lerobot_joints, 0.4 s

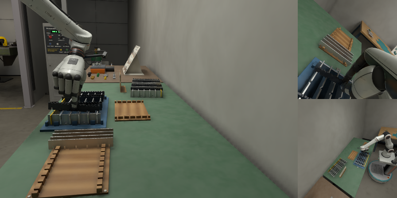R joints -20 21 108 -60 99 106, 493 31 86, -11 -4 -99, -27 -96 7, 0, tips 22 57 176, 24 77 178, 9 64 89, -14 61 80, -31 59 72. Torso joints 524. Base. Camera 482 -863 344, 33 91 -26, 94 -34 2
{"j1.pos": -20.2, "j2.pos": 21.5, "j3.pos": 108.1, "j4.pos": -59.8, "j5.pos": 99.0, "j6.pos": 106.1, "grip.pos": 0, "thumb_x.pos": 21.7, "thumb_y.pos": 57.2, "thumb_z.pos": 175.8, "index_x.pos": 23.7, "index_y.pos": 76.6, "index_z.pos": 178.0, "middle_x.pos": 9.1, "middle_y.pos": 64.1, "middle_z.pos": 89.3, "ring_x.pos": -14.3, "ring_y.pos": 60.6, "ring_z.pos": 79.6, "little_x.pos": -31.0, "little_y.pos": 59.3, "little_z.pos": 72.3, "t1.pos": 523.8, "forward.pos": 0.0, "left.pos": 0.0, "turn_left.pos": 0.0}

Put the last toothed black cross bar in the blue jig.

{"j1.pos": -20.6, "j2.pos": 20.9, "j3.pos": 109.7, "j4.pos": -59.4, "j5.pos": 96.2, "j6.pos": 109.6, "grip.pos": 0, "thumb_x.pos": 24.5, "thumb_y.pos": 71.1, "thumb_z.pos": 170.8, "index_x.pos": 26.0, "index_y.pos": 61.3, "index_z.pos": 172.2, "middle_x.pos": 9.0, "middle_y.pos": 63.9, "middle_z.pos": 89.2, "ring_x.pos": -14.6, "ring_y.pos": 61.0, "ring_z.pos": 79.2, "little_x.pos": -30.3, "little_y.pos": 58.8, "little_z.pos": 72.8, "t1.pos": 523.8, "forward.pos": 0.0, "left.pos": -0.1, "turn_left.pos": 0.0}
